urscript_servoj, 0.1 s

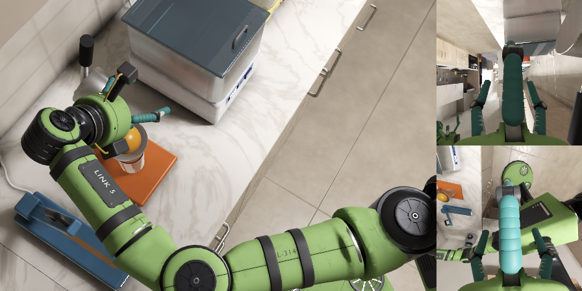R joints 158 7 -101 76 -24 105 -109, 286 21 661, 0 0 -100, 0 -100 0, 102. L joints 89 98 -82 70 -45 86 -53, 394 538 396, 47 -58 -66, 53 79 -31, 86. Torso joints 916. Camera -33 549 1184, 38 -15 -91, -22 -97 7
servoj([2.7547, 0.1272, -1.7709, 1.3255, -0.4180, 1.8337, -1.9018]) # right
rq_move(0) # right
servoj([1.5508, 1.7103, -1.4317, 1.2226, -0.7821, 1.5062, -0.9308]) # left
rq_move(40) # left
set_torso([0.916])

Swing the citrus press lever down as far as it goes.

servoj([1.5592, 1.7233, -1.4329, 1.1362, -0.6512, 1.5001, -0.8563]) # left
rq_move(39) # left
